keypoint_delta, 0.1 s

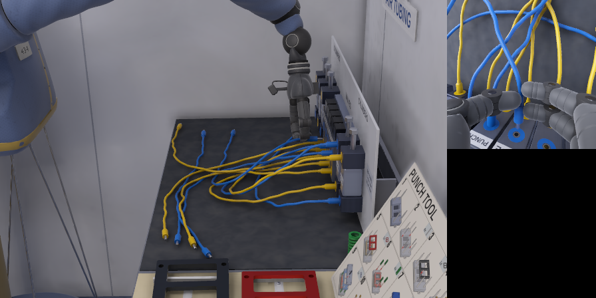R 192 716 1678, 5 93 -36, 0 36 93, 1, tips 0 -12 159, 15 9 160, -15 13 160. Base. Camera 821, -1 40 92, 100 3 0

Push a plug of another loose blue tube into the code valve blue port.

R504499500499501504499497496t500505497i500497498m500497499 B500500500
